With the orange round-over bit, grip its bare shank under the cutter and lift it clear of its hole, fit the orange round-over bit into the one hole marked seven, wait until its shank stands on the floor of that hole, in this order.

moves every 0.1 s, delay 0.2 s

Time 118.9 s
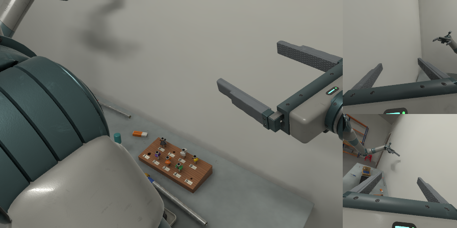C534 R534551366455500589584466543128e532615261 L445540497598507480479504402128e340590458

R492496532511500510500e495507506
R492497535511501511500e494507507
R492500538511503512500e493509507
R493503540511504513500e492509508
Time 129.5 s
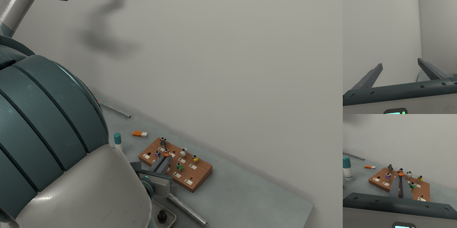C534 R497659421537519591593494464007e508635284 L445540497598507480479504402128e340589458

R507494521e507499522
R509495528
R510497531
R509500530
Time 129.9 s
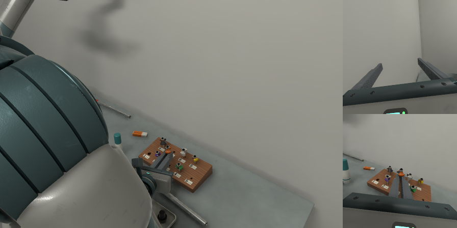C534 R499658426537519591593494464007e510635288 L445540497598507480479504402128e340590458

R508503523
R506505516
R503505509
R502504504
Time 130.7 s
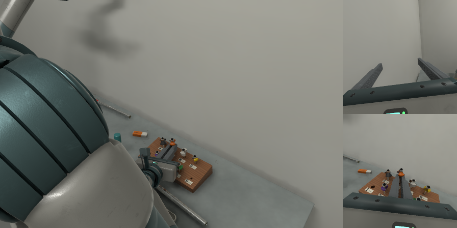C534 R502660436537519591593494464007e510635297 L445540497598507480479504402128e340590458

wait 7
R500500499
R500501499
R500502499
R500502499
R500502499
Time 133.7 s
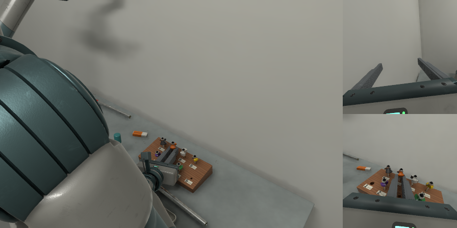C534 R502664437537520591593494464013e509635298 L445540497598507480479504402128e340590458

R497500490
R497500489
R496500488
R496499487
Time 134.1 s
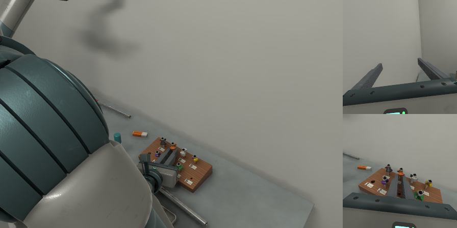C534 R502664435537520591593494464013e508635296 L445540497598507480479504402128e340590458

R495495485
R494491483499500500500
R492484479497500501500
R490478475494500502500
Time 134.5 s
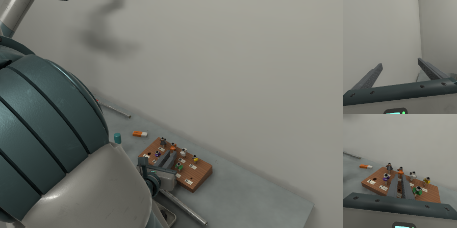C534 R500664431537520591593494464013e508636293 L445540497598507480479504402128e340590458

R488471472492500503500
R488467470490501504500
R488466472490501504500
R489469474490501504540
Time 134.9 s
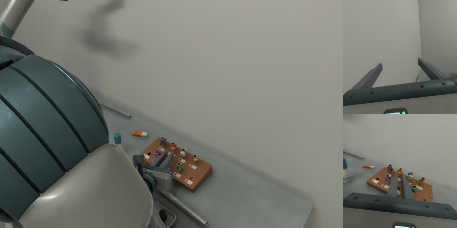C534 R497658424536525590593494464013e510634288 L445540497598507480479504402128e340590458

R491476480492500503540
R494484486494500502538
R497490491496500501500
hold
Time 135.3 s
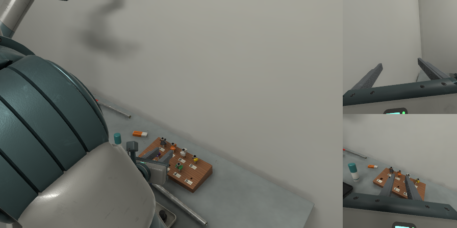C534 R493648416535537586593494464053e514633286 L445540497598507480479504402128e340590458

hold
hold
R500499499
hold
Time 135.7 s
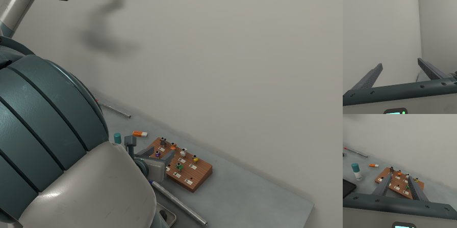C534 R493647414535539585593494464060e514633286 L445540497598507480479504402128e340590458

hold
hold
hold
hold
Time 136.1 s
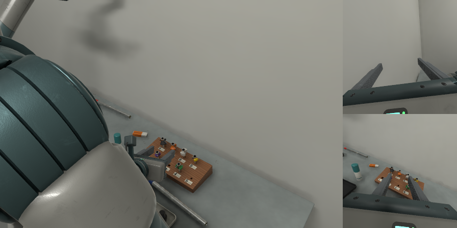C534 R493646415535539585593494464060e514633286 L445540497598507480479504402128e340590458

hold
hold
hold
hold
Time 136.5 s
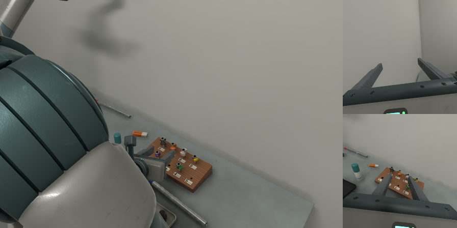C534 R493646415535539585593494464060e514633286 L445540497598507480479504402128e340590458

hold
hold
hold
hold
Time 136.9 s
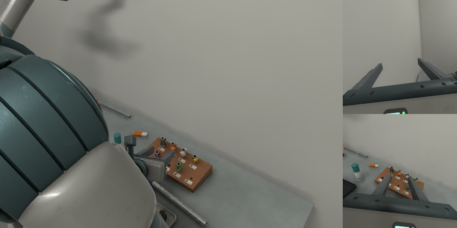C534 R493647415535539585593494464060e514633286 L445540497598507480479504402128e340590458

hold
hold
hold
hold
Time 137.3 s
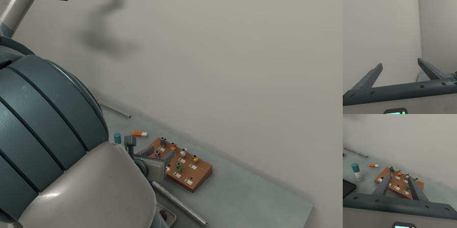C534 R493646415535539585593494464060e514633286 L445540497598507480479504402128e340590458

done
